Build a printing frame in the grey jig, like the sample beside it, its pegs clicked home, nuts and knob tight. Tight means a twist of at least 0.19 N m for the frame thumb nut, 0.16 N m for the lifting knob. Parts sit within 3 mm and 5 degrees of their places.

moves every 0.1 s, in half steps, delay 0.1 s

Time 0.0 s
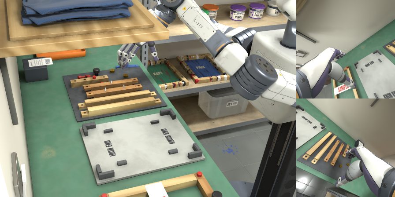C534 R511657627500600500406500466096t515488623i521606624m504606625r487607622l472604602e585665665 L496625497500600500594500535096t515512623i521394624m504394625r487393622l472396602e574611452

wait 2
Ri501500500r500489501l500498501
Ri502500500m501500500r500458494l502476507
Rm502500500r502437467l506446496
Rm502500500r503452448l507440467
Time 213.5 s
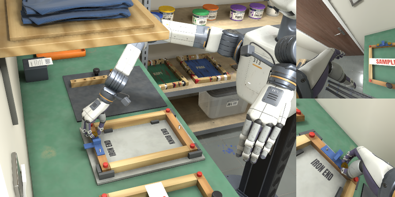C534 R457712509500600499415499447016t515531624i524560625m507563626r489542556l478541551e506639597 L564625403500600500559500581096t515512623i521394624m504394625r487393622l472396602e649621416

R499500501500538500500
R501500501500538500500m498483492e497492475
R501500501501538499500
R501500501501538499500
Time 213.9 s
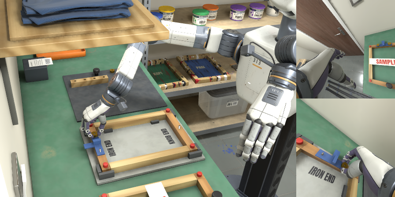C534 R457712509499600499404499472015t514531624i524560625m506563626r489542556l478541551e506638593 L564625403500600500559500581096t515512623i521394624m504394625r487393622l472396602e649621416

R500500503500540500500
R500500503500540500500
R500500503501538499500
R501500501500538497500
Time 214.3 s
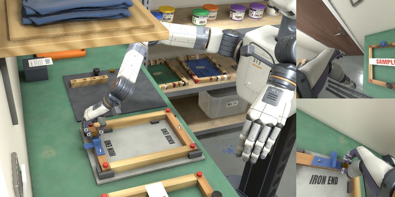C534 R457712509499600499400499499015t514531624i523560625m505563626r489542556l478541551e505638587 L564625403500600500559500581096t515512623i521394624m504394625r487393622l472396602e649621416

R503500503500538500500
R503500503500538500500e500498463
R503500503501540499500
R503500503500534497500
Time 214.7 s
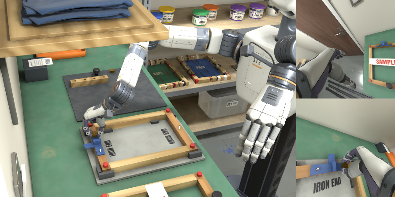C534 R456712509499600499403499525015t513531624i523559625m505563626r489542556l478541551e505638580 L564625403500600500559500581096t515512623i521394624m504394625r487393622l472396602e649621416

R503500503500524497500t506529489
R503500503501516499500
R503500503501514499500
R503500503499512499500
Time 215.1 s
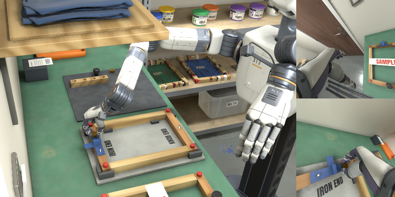C534 R456712509499600500409499541015t513531624i523559625m505563626r489542556l478541551e506639575 L564625403500600500559500581096t515512623i521394624m504394625r487393622l472396602e649621416

R503500503499512499500
R504500504501514499500t508529488m500482491
R504500504501514499500
R504500501500514497500
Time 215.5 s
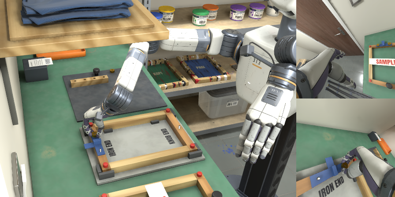C534 R456712509499600500413499549015t513531624i523559625m506563626r489542556l478541551e506639572 L563625403500600500559500581096t515512623i521394624m504394625r487393622l472396602e649621416

R504500501499514499500
R504500501499514499500
R503500503501512499500
R504500501501512499500
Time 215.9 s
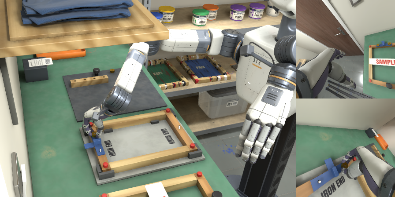C534 R456712509499600499418500557015t513531624i524559625m506564626r489542556l478541551e506640570 L563625403500600500559500581096t515512623i521394624m504394625r487393622l472396602e649621416

R504500501500514497500e503496486
R506500503499514499500t509529488m499481490
R506500503499514499500
R504500501501514499500
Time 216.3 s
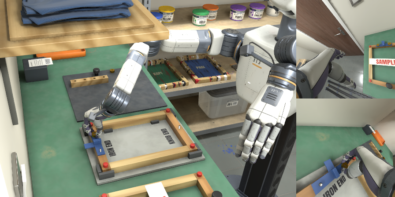C534 R456712509499600499423499563015t513531624i524559625m506564625r489542556l478541551e506640567 L563625403500600500559500581096t515512623i521394624m504394625r487393622l472396602e649620416

R504500501500514497500
R504500501500514497500
R506500503499514499500
R506500503500514500500
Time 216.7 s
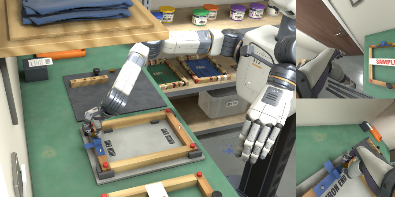C534 R456712509499600500429500570015t513531624i524558625m507564625r489542556l478541551e507641565 L563625403500600500559500581096t515512623i521394624m504394625r487393622l472396602e649620416

R506500503501514499500t510529488
R504500501500514497500
R501498501500496500500
hold
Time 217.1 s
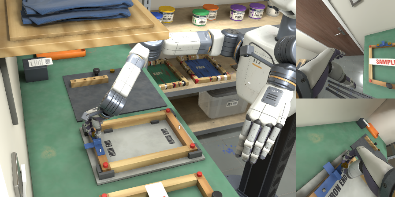C534 R456712509499600500435499576015t514531624i524558625m507564625r489542556l478541551e507642563 L563625403500600500559500581096t515512623i521394624m504394625r487393622l472396602e649620416

hold
hold
hold
R501498501500500500500
hold
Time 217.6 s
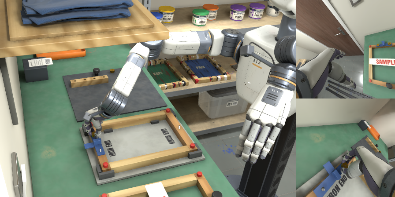C534 R456712509498600500431499573015t515531624i524558625m507564625r489542556l478541551e507641564 L564625403500600500559500581096t515512623i521394624m504394625r487393622l472396602e649620416

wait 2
Rt506521493i498492497m499486494
Rt502506498i500498499m500496498
Rt500499500i500501500m500501500
Rt500497500i500503500m500503500
Rt501495500i500507500m500505500r500500501
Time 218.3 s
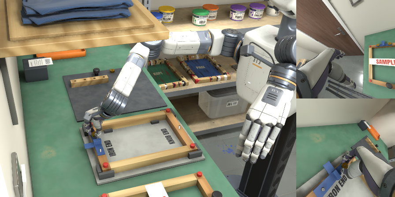C534 R456712509498600500431498573018t515529624i524559625m507565625r489542556l478541551e507641564 L564625403500600500559500581096t515512623i521394624m504394625r487393622l472396602e649620416

Rt500494500i500510500m500507500r500498503l500499504
Rt500496500m500503500r500498506l500499503
Rt500499500i500504500r500499504l501498505
Rt500501500l501499504
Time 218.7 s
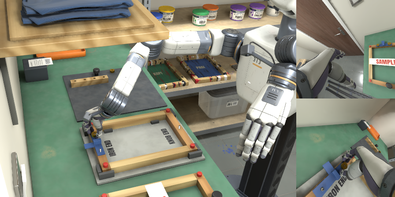C534 R456711509498600500431499573032t515523624i524569625m507571625r490541560l478540554e507641564 L564625404500600500559500581096t515512623i521394624m504394625r487393622l472396602e649620416

Rr500500502l501499504
Rl500500502
Rr500500502l500500502
Rr500500502
Rt500499500i500501500m500501500r500500502
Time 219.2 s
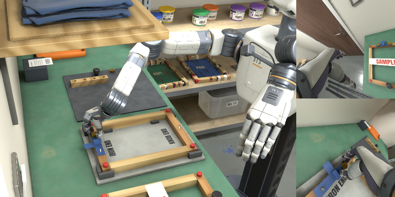C534 R456712509498600500431499573031t515524624i524570625m507570625r490540564l478539559e507641564 L564625404500600500559500581096t515512623i521394624m504394625r487393622l472396602e649620416

R501486507t500498500i500502500m500502500r500500502l501500500
R502462521
R503460557499496499500
R505480600499492499500
R505500632500490500500e496486637
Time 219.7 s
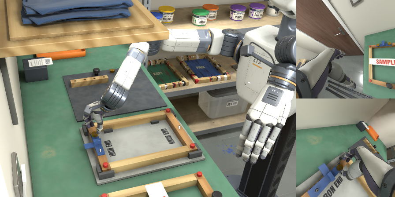C534 R457706513498600500431499572035t515522625i524572625m507572625r490540566l479539560e506638570 L564625403500600500559500581096t515512623i521394624m504394625r487393622l472396602e649620416

R505506640500490500500e508490640
R506504636499490499500e519496637
R508504634500490497500e532502638
R508504637501490499500
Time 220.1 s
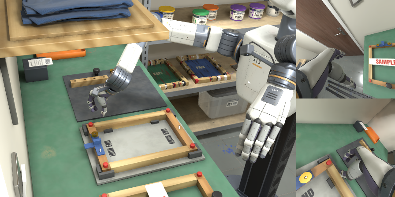C534 R457706541498600499426499567035t515522625i524572625m507572625r490540566l479539560e507636599 L564625404500600500559500581096t515512623i521394624m504394625r487393622l472396602e649620416

R506506639501490499500
R506506636500490500500
R505506634500490500500
R506504636500490500500
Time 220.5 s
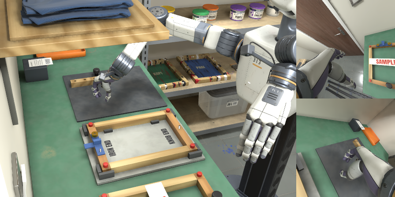C534 R459708569499600499421500561035t515522625i524572625m507572625r490540566l479539560e517640626 L564625404500600500559500581096t515512623i521394624m504394625r487393622l472396602e649620416

R506504636501490499500
R506506639501490499500
R506506636500490500500
R506504636500490500500e592538563
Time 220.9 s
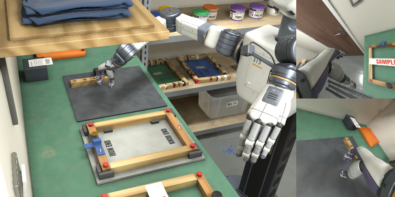C534 R460708597500600499417500555035t515522625i524572625m507572625r490540566l479539560e534647647 L564625404500600500559500581096t515512623i521394624m504394625r487393622l472396602e649620416

R506504639500490500500e591538553
R506504636500490500500e585534542
R506506636500490500500e575526532
R506506630500490500500e564520524
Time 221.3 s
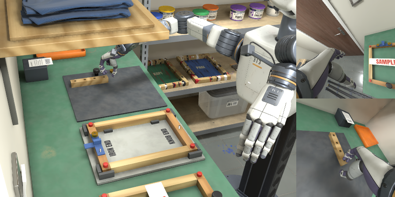C534 R461709625500600499413501549035t515522625i524572625m507572625r490540566l479539560e553654658 L564625404500600500559500581096t515512623i521394624m504394625r487393622l472396602e649620416

R506508624503492500500e551516517
R505518595501494501500
R503530554501496501500
R500528523
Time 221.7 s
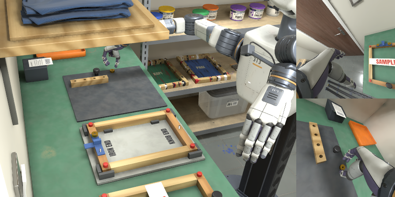C534 R462711650500600499410501544035t515522625i524572625m507572625r490540566l479539560e564658662 L564625404500600500559500581096t515512623i521394624m504394625r487393622l472396602e649620416

R499516507
R499506501500500500500
hold
hold
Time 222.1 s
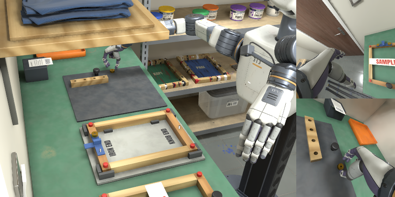C534 R462715653500600500410500543035t515522625i524572625m507572625r490540566l479539560e564658663 L564625403500600500559500581096t515512623i521394624m504394625r487393622l472396602e649620416

hold
hold
R500514497500498500500
R500526497
R500532500
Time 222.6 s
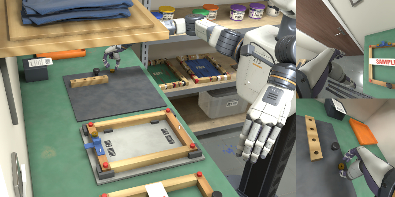C534 R462717652500600500409500542035t515522625i524572625m507572625r490540566l479539560e564658662 L564625403500600500559500581096t515512623i521394624m504394625r487393622l472396602e649620416

R499528501
R500518500
hold
hold
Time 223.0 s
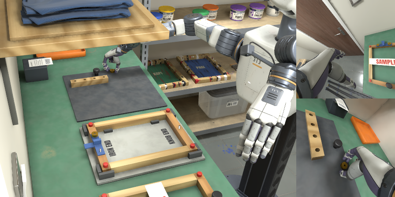C534 R461722652500600500409500542035t515522625i524572625m507572625r490540566l479539560e563658662 L564625404500600500559500581096t515512623i521394624m504394625r487393622l472396602e649620416

R501500501t500506500i500496500m500495500
hold
Rt500506500i500496500m500495500
Rt500505500i500496500m500495500
Rt500505500i500496500m500495500
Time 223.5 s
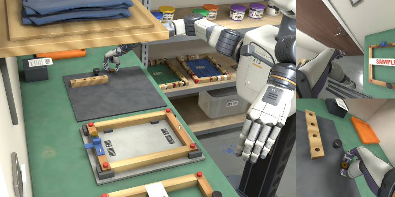C534 R462722652500600500409500542025t515528625i524568625m507567625r490540566l479539560e563658662 L564625404500600500559500581096t515512623i521394624m504394625r487393622l472396602e649620416

Rt500502500i500496500m500497500
Rt500499499i500498500m500500499
Rt500507498m499497498r500500499
Rt501513497i499497499m499494498r500500497l500500498
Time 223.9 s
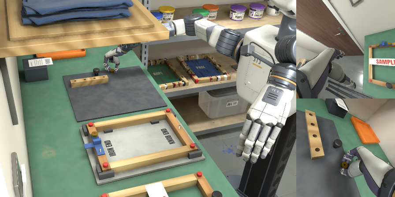C534 R462722652500600500409500542021t515529625i524564626m507565626r490540566l479539560e563658662 L564625404500600500559500581096t515512623i521394624m504394625r487393622l472396602e649620416

Rl501500497
Rt501510497i499495498r500500497
Rr500500497l501501497
Rt500510497
